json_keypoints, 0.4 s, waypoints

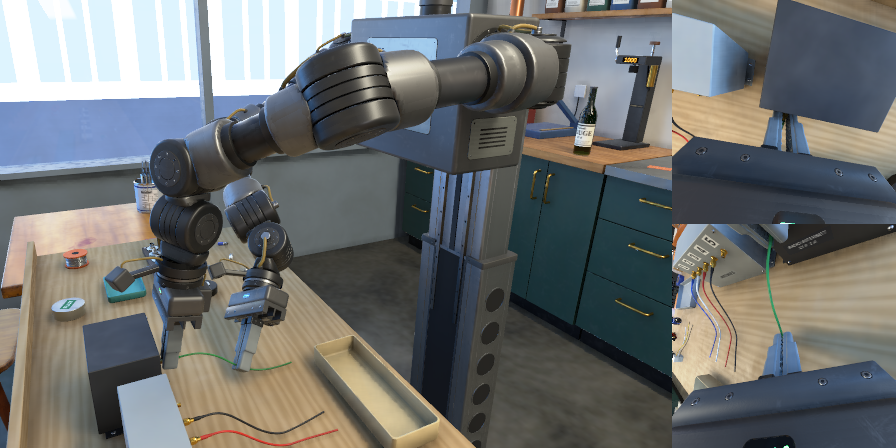R 530 152 26, 51 55 -66, 31 -83 -46, 1. L 640 151 74, 20 0 -98, -4 -100 -1, 7. Base. Camera 758 802 512, -49 -80 -34, -86 52 2
{"right": {"points": [469.1, 86.1, 105.4, 526.7, 161.1, 30.7, 533.1, 143.5, 21.1]}, "left": {"points": [615.5, 150.4, 191.7, 639.3, 137.0, 74.1, 640.4, 164.4, 74.4]}, "base": [0.0, 0.0, 0.000]}

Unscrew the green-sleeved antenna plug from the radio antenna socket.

{"right": {"points": [469.1, 86.3, 105.2, 527.0, 160.8, 30.3, 533.1, 144.1, 21.1]}, "left": {"points": [616.7, 219.5, 169.4, 637.3, 143.9, 77.9, 637.9, 160.7, 66.4]}}
